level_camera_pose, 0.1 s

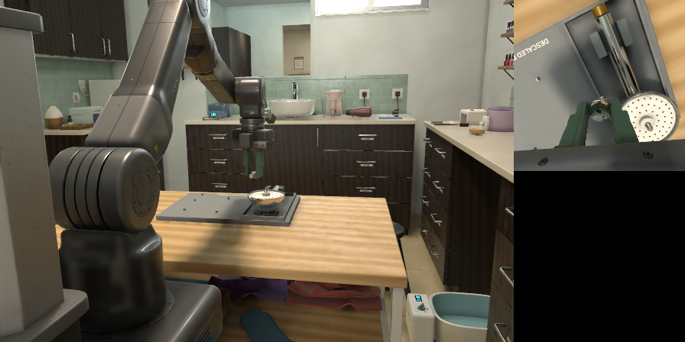R -14 250 1192, 0 100 1, 85 0 -53, 25. Base. Camera 360, 0 20 98, 100 2 0
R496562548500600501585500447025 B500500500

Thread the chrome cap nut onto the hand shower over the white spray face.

R501560537500600499584500446000
